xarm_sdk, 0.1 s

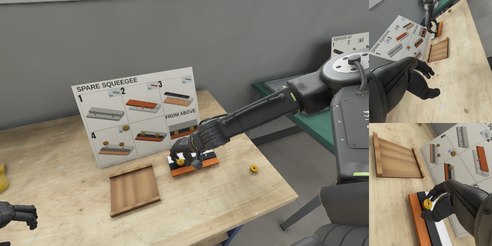R 446 -135 928, -2 -2 -100, 78 63 -3, 34, tips 12 16 105, 20 63 106, 5 63 105, -8 34 55, -18 33 50. L 342 270 1011, 0 0 -100, -57 82 0, 34, tips 12 -16 104, 20 -62 105, 5 -62 105, -8 -34 56, -18 -33 50. Base. Head -20 43. Camera 130 -29 1423, 69 -25 -68, -34 -94 0
right.set_servo_cartesian([445.8, -135.4, 927.9, -178.3, 0.2, 128.9])
right.set_gripper_position(357)
right.move_thumb(12.0, 16.2, 104.8)
right.move_index(20.1, 62.6, 105.5)
right.move_middle(5.1, 62.8, 105.0)
right.move_ring(-8.0, 33.8, 55.0)
right.move_little(-18.3, 32.7, 50.2)
left.set_servo_cartesian([342.1, 269.5, 1011.4, -179.9, 0.1, -145.1])
left.set_gripper_position(354)
left.move_thumb(12.4, -16.2, 104.3)
left.move_index(20.0, -62.4, 105.4)
left.move_middle(5.4, -62.3, 105.1)
left.move_ring(-8.2, -34.0, 55.5)
left.move_little(-17.7, -33.2, 49.9)
base.move(0.0, 0.0, 0.0)
head.move(-20.2, 43.0)

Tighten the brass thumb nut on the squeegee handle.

right.set_servo_cartesian([446.0, -135.6, 923.6, -178.6, -0.3, 146.3])
right.set_gripper_position(356)
right.move_thumb(12.1, 16.2, 104.9)
right.move_index(19.6, 63.1, 105.5)
right.move_middle(5.2, 62.3, 104.9)
right.move_ring(-8.0, 33.8, 55.1)
right.move_little(-18.2, 32.7, 50.3)
left.set_servo_cartesian([342.3, 269.9, 1010.8, -180.0, 0.1, -145.1])
left.set_gripper_position(355)
left.move_thumb(12.5, -16.2, 104.4)
left.move_index(20.0, -61.7, 105.4)
left.move_middle(5.5, -62.4, 105.2)
left.move_ring(-8.2, -33.6, 55.2)
left.move_little(-18.3, -33.3, 49.1)
base.move(-0.1, 0.0, 0.0)
